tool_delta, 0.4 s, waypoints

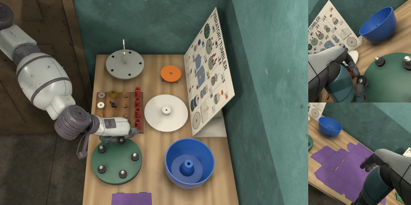R -201 891 94, 0 100 -1, 100 0 8, 119, tips 21 -14 152, 30 130 154, 6 130 154. L -84 1050 537, 10 98 18, -95 15 -28, 10, tips 24 -36 133, 27 -77 136, 9 -55 82. Base. Camera 1098, 3 83 55, 100 -3 0

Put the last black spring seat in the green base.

R500500500500501500500t500500500i500500500m500500500 L503503518500500499490t500498499i500505498m500499499 B500500500
